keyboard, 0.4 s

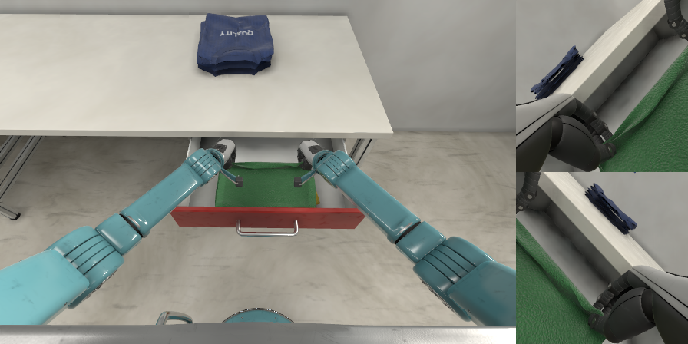R 143 633 456, -3 98 20, -16 -20 97, 2, tips 18 42 122, 21 59 125, 4 59 124. L -89 632 460, 3 98 20, -18 20 -96, 3, tips 17 -40 123, 22 -58 125, 4 -59 125. Base. Head 0 56. Camera 1362, 0 83 56, 100 0 0

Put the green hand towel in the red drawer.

R> f1 w2 i2 x2 L> f1 w2 i2 l1 x3
